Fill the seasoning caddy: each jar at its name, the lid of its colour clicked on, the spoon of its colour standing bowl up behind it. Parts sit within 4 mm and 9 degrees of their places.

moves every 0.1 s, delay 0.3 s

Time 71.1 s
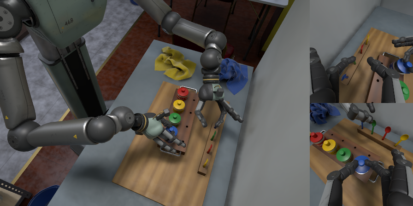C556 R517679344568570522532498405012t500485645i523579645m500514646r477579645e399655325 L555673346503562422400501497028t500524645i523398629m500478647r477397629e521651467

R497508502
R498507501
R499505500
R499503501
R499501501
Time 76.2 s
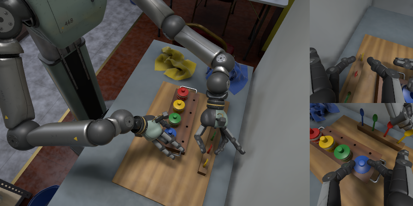C556 R517683344568570522532498405029t500476645i523593637m500522646r477600631e397657327 L552676322492564423401500510028t500524645i523398629m500478647r477397629e522639443

L498503498
L496508494
L495512490
L496515488t500497500m500502500
L497513490t500494500m500505500
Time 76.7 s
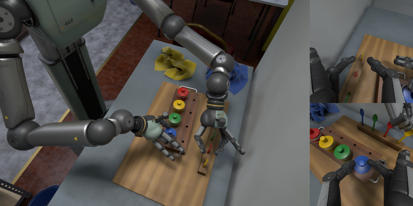C556 R517683344568570522532498405029t500476645i523594636m500522646r477602629e397657327 L551678321492564423401500511028t500524645i523398629m500478647r477397629e521639441

L497509494m500505500
L499504497t500494500m500505500
L499502500t500494500m500505500
Lt500494500m500505500
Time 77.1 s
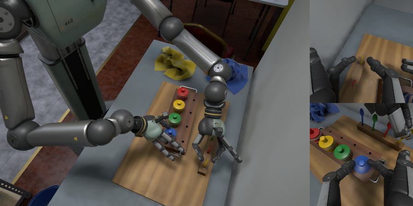C556 R517683344568570522532498405029t500476645i523594636m500522646r477602629e397657327 L550684316492564423401500511022t500520645i523398629m500481647r477397629e519638437

Lt500494500m500505500
Lt500494500m500506500
Lt500494500m500506500
Lt500494500m500506500
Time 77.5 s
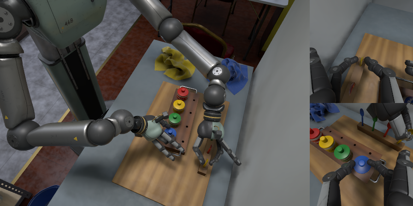C556 R517683344568570522532498405029t500476645i523594636m500522646r477602629e397657327 L550685315492564423401500511010t500514645i523398629m500486647r477397629e519638436

Lt500498499m500503499
Lt500496497i500501501m500508496r500502502
Lt500493496i500504504m500513493r500506505
R500498501 L499498501t500491495i500508506m500513493
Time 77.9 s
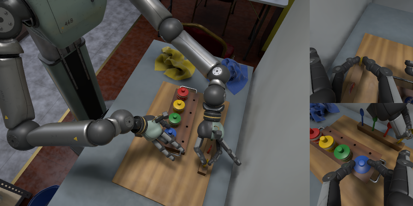C556 R517683344568570522532498405029t500476645i523594636m500522646r477602629e397657327 L550685315492564423401500511002t500510646i523398629m500490648r477397629e519638436

R498493501 L499491501t500491496i500507506m500513494r500506505
R496487498 L499482502i500506505r500506505
R498481489500500499500 L500470504i500507505r500506505
R501478479501500497500t500501500i500509493 L499464509r500507505
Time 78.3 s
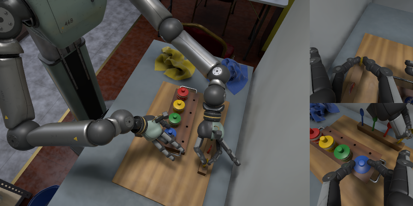C556 R516682344568570522532498405029t500476645i523594636m500522646r477602629e397657327 L550684315492564423401500510000t500509645i523404635m500492646r477403633e519638436

R507482467502501495500t500502499i500508493m500496499r500499501 L496473526500501500500r500507504
R512487461502501495500t500501500m500500501r500501500 L494487544500502500500i500505503r500504503
R513491464502501495500t500502499m500496499r500499501 L493497555500503500500i500505503r500505503e507520544
R511492471501501496500t500506498i500501499m500491497r500495504 L493500557500503501500i500505503r500505503
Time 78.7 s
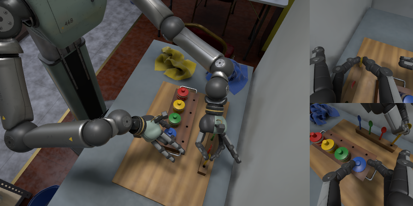C556 R517675335571567522531499405028t500476644i523598633m500521646r477602629e397653323 L549672320492564423401500511000t500509645i523411640m500492646r477411640e521639441

R507495479501501497500t500500501i500504496m500501500r500499500 L492501558500503501500i500504502r500502501
R505495485501501497500i500504496r500504496 L492501557500503500500r500502501
R502497490i500507494r500504496 L492502557500503500500e504505552
R501498494500500499500 L492502554500503501500i500503501r500502501e505499552
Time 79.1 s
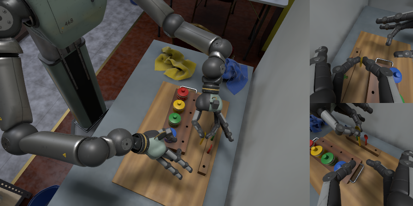C556 R522672323575562523530499405019t500479643i523598634m500516645r477598633e400650320 L547671340490564423401500514000t500509645i523415642m500492646r477415642e523648461

R501498497i500504496r500504496 L493502547500503501500e506494547
Rr500504496 L494502538500503501500e504493538
Rr500504497 L496502528i500503501r500502501
R499500500 L497503519
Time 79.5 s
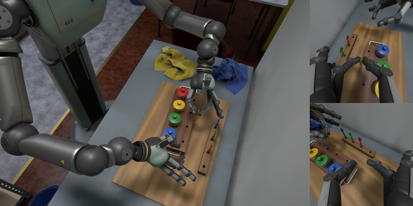C556 R523671318576560524530500405026t500477645i523602629m500521646r477597634e400649320 L544672364487564424401500517000t500509645i523419644m500492646r477416643e524649484

L498505510500501500500
Rr500504496 L498506504
L499504501
Rr500504497
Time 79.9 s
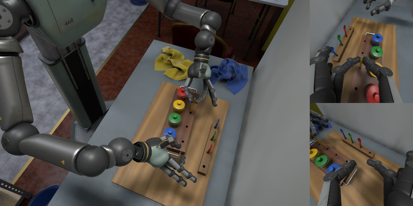C556 R523671318576560524530500405027t500477645i523602629m500521646r477599633e400649320 L543673374485564424402500519000t500509645i523422645m500492646r477418644e523649493

L499500501
L499500501
hold
hold
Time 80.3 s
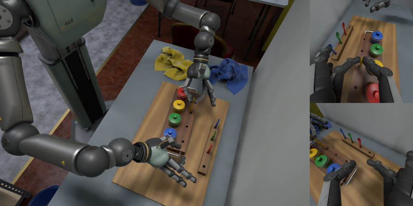C556 R524671318576560524530500405027t500477645i523602629m500521646r477601630e400649320 L542675375485563424402500520000t500509645i523422645m500492646r477418644e523649493

L500502500500500498500
L500505499499500496500
L499508499
L499510500
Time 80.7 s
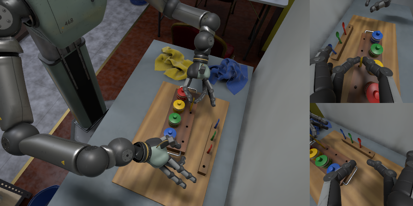C556 R523671318576560524530500405027t500477645i523602629m500521646r477603629e400649320 L543675375485564424402501520000t500509645i523422645m500492646r477418644e523649493

L500512501
L499514501
L499511501
L499505501
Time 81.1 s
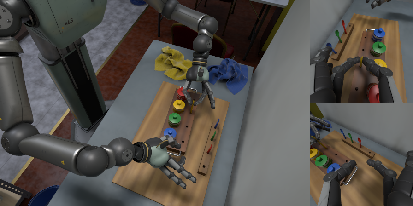C556 R523671318576560524530500405027t500477645i523602629m500521646r477603629e400649320 L543680374487563424402503520000t500509645i523422645m500492646r477418644e521651494

hold
hold
hold
R506500502500498500500 Lt500496498m500506497
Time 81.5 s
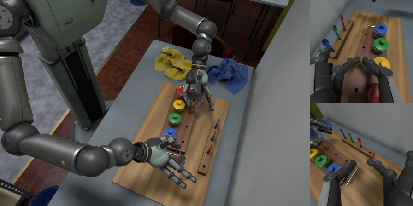C556 R523671318576560524530500405027t500477645i523602629m500521646r477603629e400649320 L543683374487563424402503520000t500509645i523422645m500492646r477418644e520652495

R514502505500496500500 Lt500501500m500501500
R527506508500493501500 L500498500m500499500
R537508511499490501500 Lt500501500
R538507511499489501500 Lt500501500m500499500
R533506510499490501500
